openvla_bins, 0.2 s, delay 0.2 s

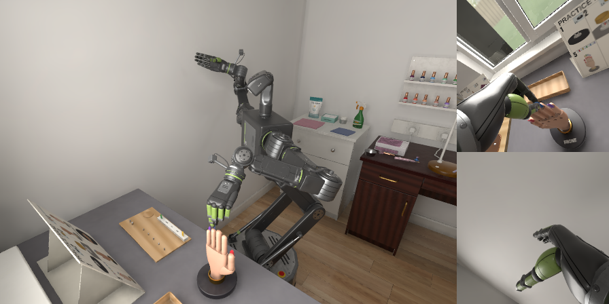R -132 -505 1372, -74 1 -67, -60 -46 66, 96, tips 15 -12 123, 21 106 124, 4 106 125, -13 107 122, -28 104 102. L -43 220 804, -13 95 27, 48 -18 86, 0, tips 15 -41 124, 17 -54 126, 7 -45 63, -11 -43 56, -22 -41 51. Base. Camera 789, 1 -91 -42

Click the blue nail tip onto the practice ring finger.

128 128 128 128 128 128 255 128 128 128 128 128 128 128 128 128 128 128 128 128 128 128 129 130 130 128 128 128 0 128 128 128 128 128 128 128 128 128 128 128 128 128 128 128 128 128 128
